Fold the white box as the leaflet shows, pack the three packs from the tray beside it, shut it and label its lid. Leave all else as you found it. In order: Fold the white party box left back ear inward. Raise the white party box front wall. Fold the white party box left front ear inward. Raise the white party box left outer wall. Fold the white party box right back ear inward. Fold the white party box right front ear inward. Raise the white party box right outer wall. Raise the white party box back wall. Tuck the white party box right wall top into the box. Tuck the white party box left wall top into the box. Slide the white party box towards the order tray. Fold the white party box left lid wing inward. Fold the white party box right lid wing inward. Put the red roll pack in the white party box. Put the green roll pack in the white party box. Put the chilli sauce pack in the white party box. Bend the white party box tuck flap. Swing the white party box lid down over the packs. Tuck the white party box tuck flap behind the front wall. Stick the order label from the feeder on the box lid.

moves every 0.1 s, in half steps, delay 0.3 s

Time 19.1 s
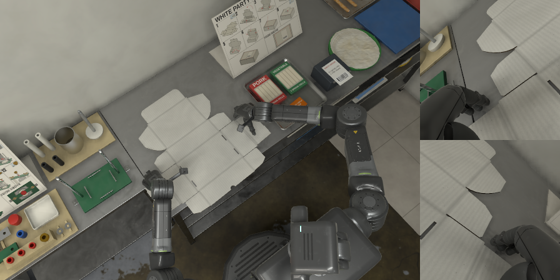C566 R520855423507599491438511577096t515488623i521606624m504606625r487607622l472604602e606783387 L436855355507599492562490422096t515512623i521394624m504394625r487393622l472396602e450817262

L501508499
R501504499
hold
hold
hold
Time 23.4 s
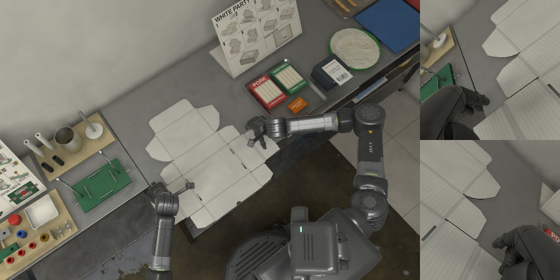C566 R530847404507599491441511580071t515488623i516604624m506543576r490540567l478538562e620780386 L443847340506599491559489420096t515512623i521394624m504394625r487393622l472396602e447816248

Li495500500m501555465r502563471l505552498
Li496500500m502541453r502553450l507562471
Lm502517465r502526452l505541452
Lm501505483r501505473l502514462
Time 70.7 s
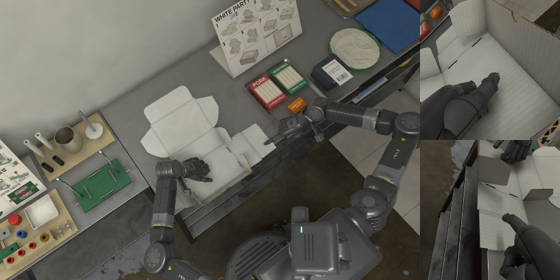C566 R567851403508600502401508488063t515516607i527644597m506544575r490540566l479539560e647775374 L467859363487599493417485446000t565405580i523419605m505416611r487422606l468431591e450806280

R541558491500512523500
R525536498
R507512502501502504500 Lm501490504
hold
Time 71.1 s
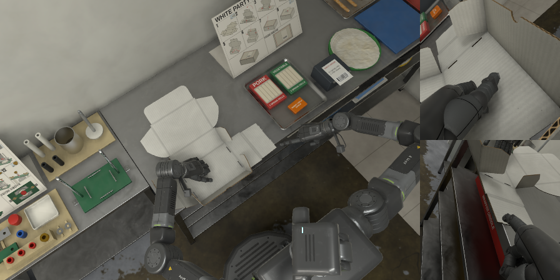C566 R583863399488599500401488503063t515516607i527644597m506544575r490540566l479539560e661771363 L467859363487599493417485446000t565405580i523419605m504416611r487422606l468431591e450805280

hold
hold
hold
R492530494500500506500
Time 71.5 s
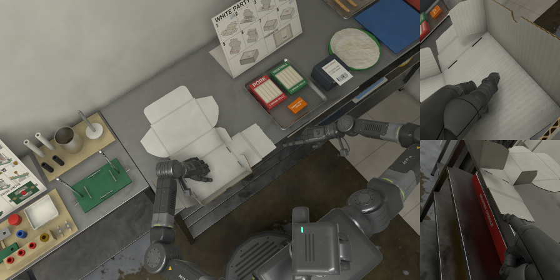C566 R584864400486599501401486504063t515516607i527644597m506544575r490540566l479539560e661772363 L467859363487599493417485446000t565405580i523419605m505416611r487422606l468431591e450805280

R482560490500500511500
R468558490500500511500e479548512 Lm501490504
R456532495e482544507
R448510495e484532507
R448498498e484520510
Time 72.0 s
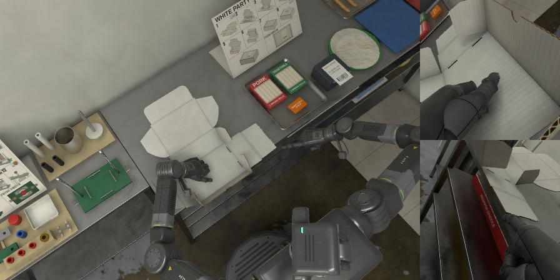C566 R583870398482598501402482504063t515516607i527644597m506544575r490540566l479539560e659775364 L467859363487599493417485446000t565405580i523419605m505416611r487422606l468431591e450805280

R462478498e494502506
R480460500e504488499
R490444504500496500500e509476497 Lm500490504
R486436505500490497500e504470504
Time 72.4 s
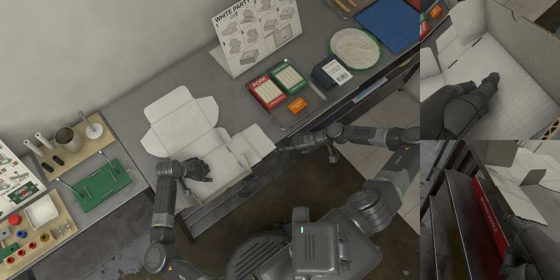C566 R573875398480598501402480504063t515516607i527644597m506544575r490540566l479539560e655783366 L467859363487599493417485446000t565405580i523419605m505416611r487422606l468431591e449806280

R473430512500482494500
R460432519499476493500i499501499
R439440526499472493500
R422450531502470493500i499502498
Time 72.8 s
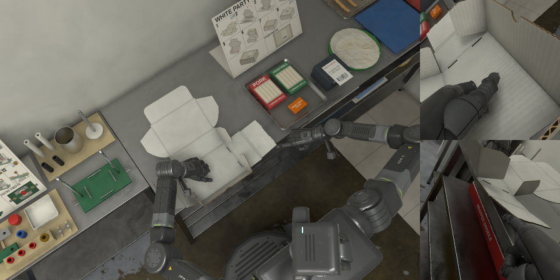C566 R570865398480598501402480501063t515516607i527643597m506544575r490540566l479539560e656778366 L467859363487599493417485446000t565405580i523419605m505416611r487422606l468431591e450805280

R411468526501468496500
R405484517500466497500i500502497
R404496507499466499500i501503496
R407502501500468500500i502503495
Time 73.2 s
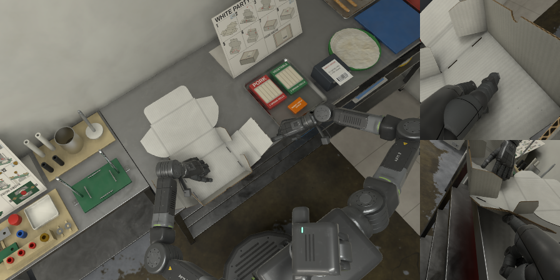C566 R559853403485599498403485482063t515516607i526643597m506544575r490540566l479539560e649779372 L467859363487599493417485446000t565405580i523419605m505416611r487422606l468431591e450805280

R414508492501472501500i503503496
R422512483501476499500i501500499e419516520
R434512475503484497500i497493509e438508513
R449508474i493491512e459504509
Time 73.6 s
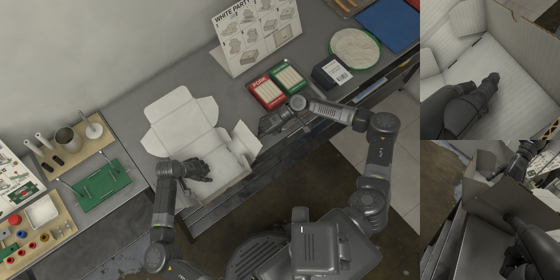C566 R540851405487599494410486459064t515516607i528646593m506544575r490540566l479539560e629787381 L467859363487599493417485446000t565405580i523419605m505416611r487422606l468431591e450805280

R479506487i490491511e484500504
R506506506503502494500i488491511
R541502533506502492500i488492510
R567500555506504489500i488493508 Lm501491505
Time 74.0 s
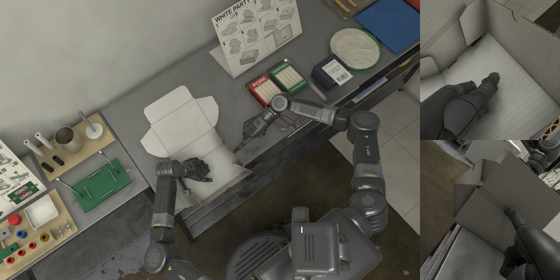C566 R527852401487599492416485448066t515516607i531649588m506544575r490540566l479539560e616789384 L467859363487599493417485446000t565405580i523419605m505416611r487422606l468431591e450805280

R581500569507504487500i491493509
R575502572507506487500i495492510 Lm501492505
R547500583510510482500i501493509e487480510
R513496591513516479500i507496505e453478518
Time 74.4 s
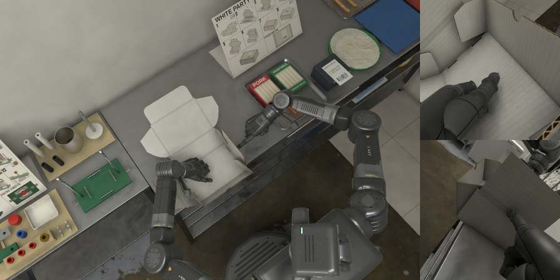C566 R534850407489599494416487447066t515516607i523649589m506544575r490540566l479539560e620787384 L467859363487599493417485446000t565405580i523419605m505415611r487422606l468431591e450805280

R476502587519518479500i507500500e429484519
R454512576521518485500i504502498e421494513
R435520560523516489500 Lm500490504
R423524544523514492500
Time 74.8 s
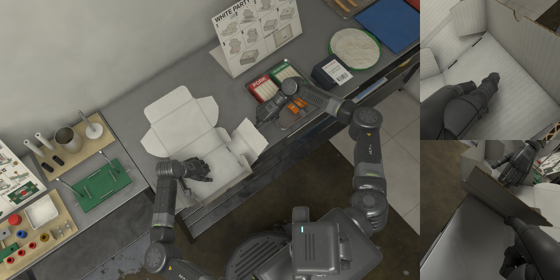C566 R542850424500600501412501453061t515516607i524641600m506544574r490540566l479539560e612784387 L467859363487599493417485446000t565405580i523419605m505416611r487422606l468431591e450805280

R411530511518510496500
R405530486511506500500
R435520479
R475506491
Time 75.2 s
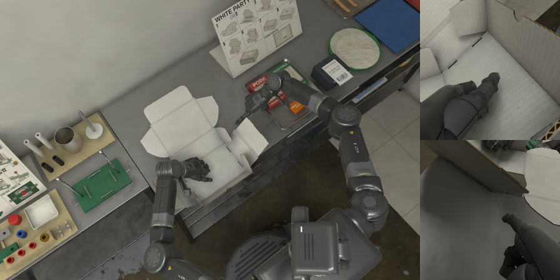C566 R529855436509599515408513463063t515516607i526643597m506544575r490540566l479539560e595785387 L467859363487599493417485446000t565405580i523419605m505416611r487422606l468431591e450805280

Lm499490504
R503500500501500501500 Lm499491504
hold
hold
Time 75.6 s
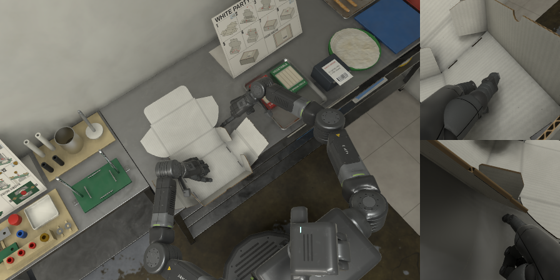C566 R518858434509598518407514465063t515516607i526643597m506544575r490540566l479539560e589787386 L467859363487599493417485446000t565405580i523419605m505415611r487422606l468431591e450805280

hold
R480500486500498500500 Lm500491504
R462500475499496501500
R450498468500496503500
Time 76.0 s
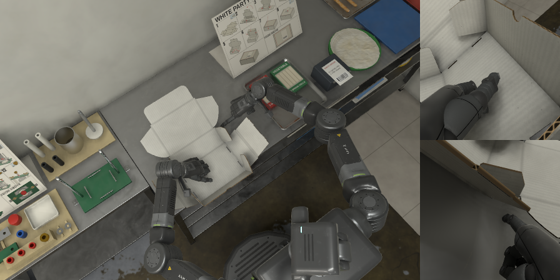C566 R518858434508598518407514465063t515516607i526643597m506544575r490540566l479539560e589787386 L467859363487599493417485446000t565405580i523419605m505416611r487422606l468431591e450805280

R454496470499496504500e477498497
R468492475498490510500
R483488480497482520500i501501499
R495484480495474524500i502503496 L502516493496500501500
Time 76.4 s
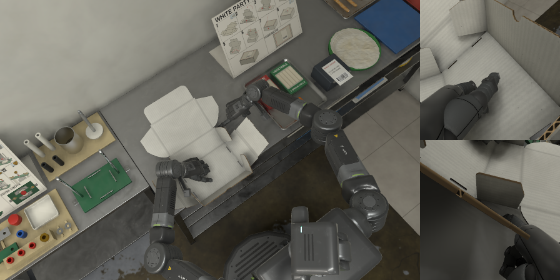C566 R510858429506598518408513463063t515516607i526643597m506544575r490540566l479539560e585788385 L467859363487599493417485446000t565405580i523419605m505416611r487422606l468431591e450805280

R503482480491470523500i503505494 L502518493499500499500
R505482479491468517500i505506492 L499522490504498487500
R506486477493468513500i504505493 L496526487513496476500
R506492483496476507500i503502496 L495528486516496471500
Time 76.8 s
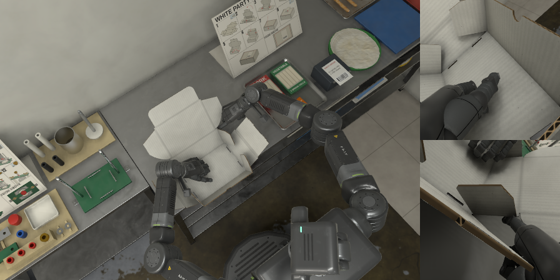C566 R507857426494599516412502453062t515516607i525642599m506544575r490540566l479539560e587789385 L467859363487599493417486446000t565405580i523419605m505416611r487422606l468431591e450806279

R504494487497484503500i501500500 L496528487516496471500
Ri498497505 L500526492512498478500m500493505
R501496496i497496505 L506524494507500487500m500495505
Ri496494507 L510522496504500490500
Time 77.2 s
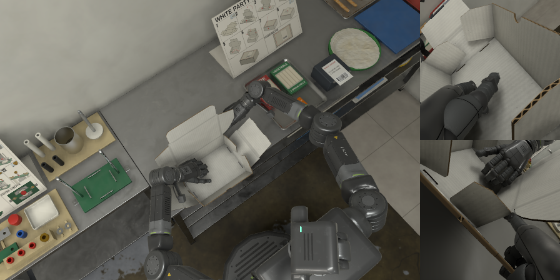C566 R508855422482598509423492437064t515516607i529646593m506544575r490540566l479539560e586791384 L467861362503600504417504444000t565405580i523419605m505414611r487422606l468431591e449810274

Ri497494506 L511524497503500492500m500496505
R503498503i500499501 L510524496500500494500
R507496507501504499500i502503497 L509524494497500497500m500496504
R524490522504512496500i502504495 L507524493
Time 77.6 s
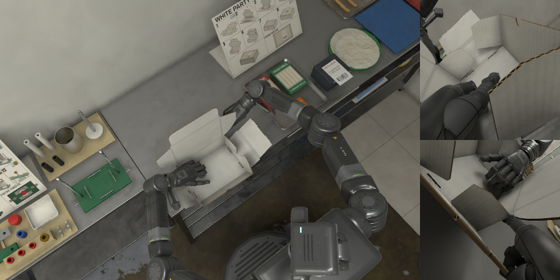C566 R508854421482598507425491434062t515516607i526642599m506544575r490540566l479539560e585791384 L467862363516598513419521445000t565405580i523419605m505413612r487422606l468431591e451814270

R548486537506520494500
R571480551504518496500e561480514 L507524493494502497500m499496503
R587478555501514499500i501501499e558482511
R597476559500514500500e558482508 Lm500497502
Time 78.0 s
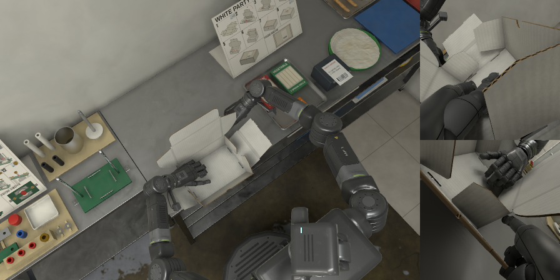C566 R510854423484598509423493437062t515516607i526642598m506544575r490540566l479539560e587791384 L468862363519597516420525445000t565405580i523419605m505414612r487422606l468431591e452815270

R597478557499512499500e549484502
R597478557500512497500e542482503
R594476548500510497500 Lm501498502
R583476514494506497500
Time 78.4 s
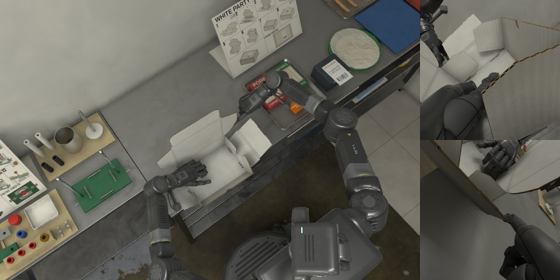C566 R527849434487598513416495446063t515516607i527644596m506544575r490540566l479539560e599787387 L469862363518597517420525445000t565405580i523419605m504414612r487422606l468431591e452815270

R572474477490498498500 Lm501499502
R562474440486492497500
R558474422482490495500 Lm500499501
R554474412480488497500e582484479
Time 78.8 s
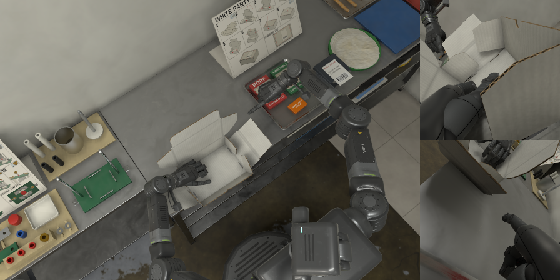C566 R546845442489599512412496452063t515516607i527644596m506544574r490540566l479539560e609784387 L469862363518597517420525445000t565405580i523419605m505414612r487422606l468431591e452815270

R549476416480488497500e571480478 Lm500499501
R531484445486492497500 Lm501500501
R509494477
hold
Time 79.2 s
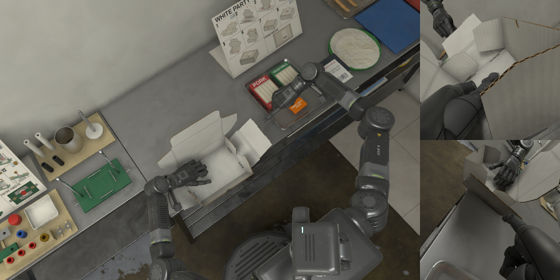C566 R559840428490600501415492447063t515516607i527644596m506544575r490540566l479539560e627782383 L469862363518597517420524445000t565405580i523419605m504415612r487422606l468431591e452815270

R496500501
Lm501501501
hold
hold
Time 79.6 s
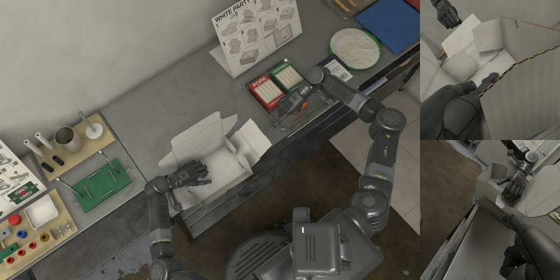C566 R563838420492600495417490445063t515516607i527644596m506544575r490540566l479539560e633780382 L469862363518597517420524445000t565405580i523419605m505414611r487422606l468431591e452815270

R496500499 Lm500502502
hold
hold
Lm500502501
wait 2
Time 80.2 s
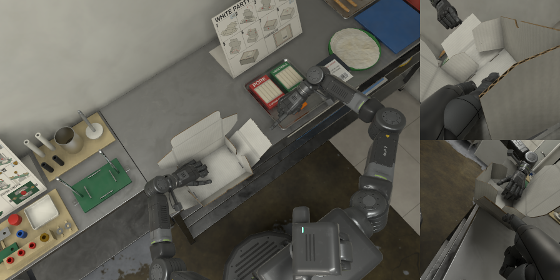C566 R563838420492599495417490445063t515516607i527644596m506544575r490540566l479539560e632780382 L469862363518597517420524445000t565405580i523419605m505415611r487422606l468431591e452815270

Rt500499501i499499501m500500501
Rt501490509i498496504m499504513r500499505l500500501 Lm501502501
Rt502475512i496491507m498527534r498509529l501500515 Lm501503501
Rt500462506i495490508m497565537r496544547l497521540
R497498500t497459491i496491506m499578519r496581534l492562538 Lm500503501
Rt498472487m500556500r498579509l489583508
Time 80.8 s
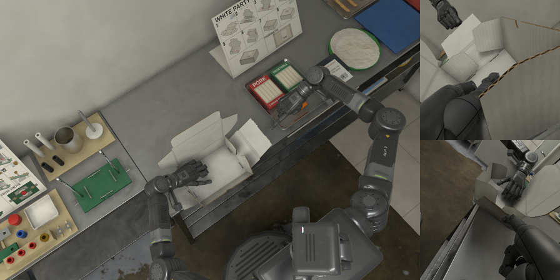C566 R563838420492599495417490445068t516510613i526641599m506545583r490539570l479539561e632780382 L469862363518597517420524446000t565405580i523419605m505415611r487422606l468431591e452815270

Rm501525494r502543493l494560487
Rm500510496r502515493l499526483 L497522491
Rr501507496l501508492
R482498484497502506500t500507506i500494505m500496504r500498504l503495505
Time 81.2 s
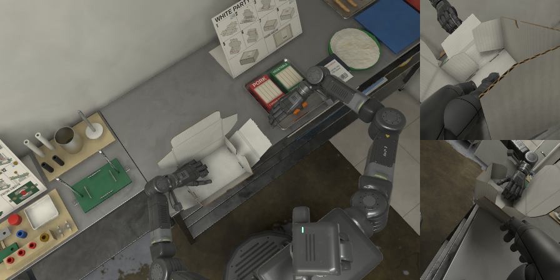C566 R563838420492599495417490445096t514468611i521630606m504623611r486620611l470609598e632780382 L469862363518597517420524446000t565405580i523419605m505415611r487422606l468431591e452815270

R455494454490504515500t500512510i500488510m500488510r500490509l502492508
R440498438488504517500t500511509i500488510m500487510r500488509l502490509 Lm501504501
R439508445t500509506i500488509m500487509r500488508l500492507
R448506455499508504500i500494504m500494504r500495503l500496504
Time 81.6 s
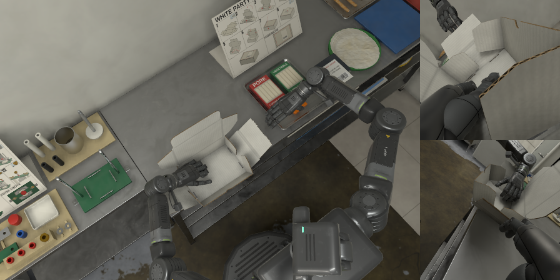C566 R561838418489599493417487446096t515467610i521627609m504627612r487626609l471619590e633780381 L469862363518597517420524446000t565405580i523419605m505415611r487422606l468431591e452815270

R460486458497522506500t500504502i500494504m500495503r500495503l500497503 Lm500504501
R471472459496532507500t500504502i500496503m500498501
R478472460497536508500i500498501e551474478
R479480462497538508500t500504500i500493502m500497500
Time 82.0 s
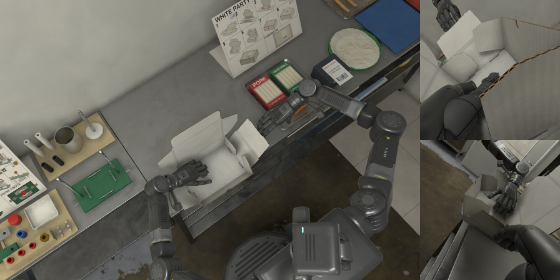C566 R549838407482598490416479451096t515479618i521614619m504613622r487613618l472610598e634783380 L469862363518597517420524446000t565405580i523419605m505416611r487422606l468431591e452815270

R479484462497538508500t500515504i500489503m500494501 L499524493494502494500
R477486461498538507500t500500501i500501500m500501500 L500526492
R477488461500538506500 L500528492496502493500
R475490463500538506500 L502530493496504493500
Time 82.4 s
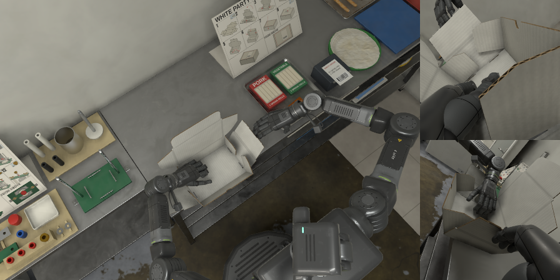C566 R544833398473596494406472478096t515486620i521606623m504608623r487611619l472609599e645778375 L469862363519597517420525446000t565405580i523419605m505416611r487422606l468431591e452815270

R476490467500534506500 L503530492494504491500
R476492470500528506500 L503532492494504491500
R476496473500526506500 Lm501501502
R476498473500524506500i501501499 Lm501500502
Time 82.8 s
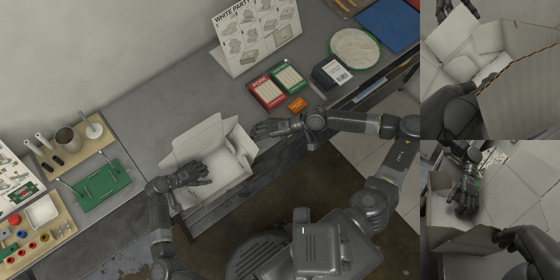C566 R540831392469595501405469500096t515483621i521610622m504611623r487611619l472609599e649775373 L470862363520596518419526447000t565405580i523419605m504418611r487422606l468431591e452816270

R476498476500524506500 Lm501499502
R474498473500528506500 Lm501498502
R467498468500532506500
R471496476501528507500 Lm500498502
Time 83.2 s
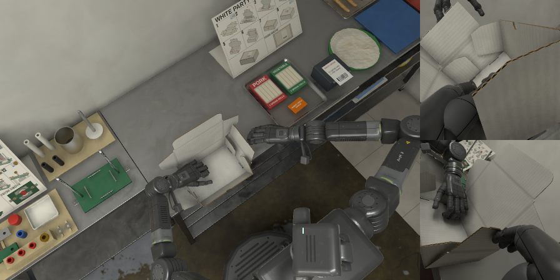C566 R536830385466594508408465519096t515483621i521610622m504611623r487611619l472609599e650776372 L470862363520596519419527448000t565405580i523419605m505418611r487422606l468431591e453816270

R483496491501516504500 Lm500498502
hold
R496502504
hold
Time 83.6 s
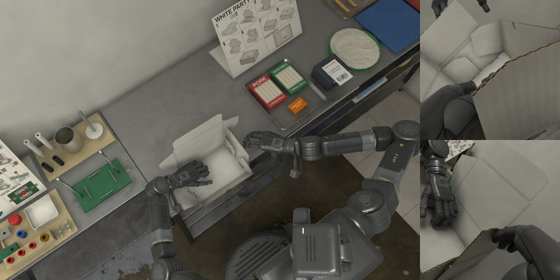C566 R532829380464592514414461534096t515483621i521610621m504611623r487611619l472609599e647783372 L470862363520596519419527448000t565405580i523419605m505417611r487422606l468431591e453816270

R492502497500502500500t500499499i500503499m500502499r500502499l500502499 Lm500498503
R479506478501514501500
R464510463501526501500i500503498 L499532493490502493500
R454514455503532503500 Lm499497503
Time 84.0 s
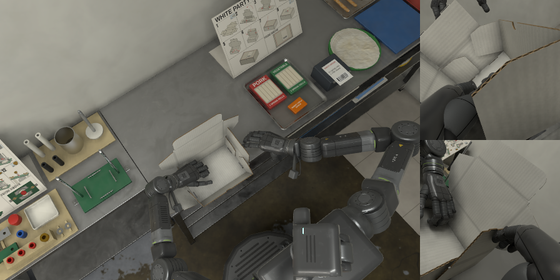C566 R531829380464592515415461535096t515483621i521610621m504611623r487611619l472609599e647784372 L470863363520596519419527448000t565405580i523419605m505417611r487422606l468431591e453816270

R453518460504530504500 L496532493490502496500
R452524465504524507500i501500500
R452528471504518504500 L497532494490500496500
R455530480501516501500 Lm500498503
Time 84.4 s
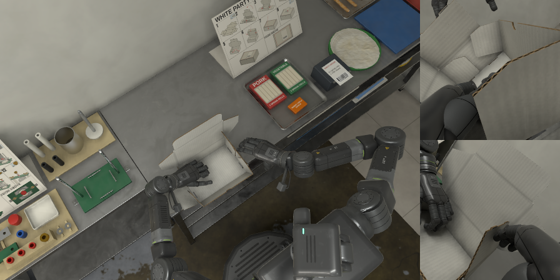C566 R525831373465591522423459548096t515482620i520613620m504613622r487613618l472609599e639796373 L470862363520596518419527448000t565405580i523419605m505416611r487422606l468431591e453816271

R462528487500512497500i503500501
R477518494500506497500
R489508500 Lm500498504
R494504503499500499500
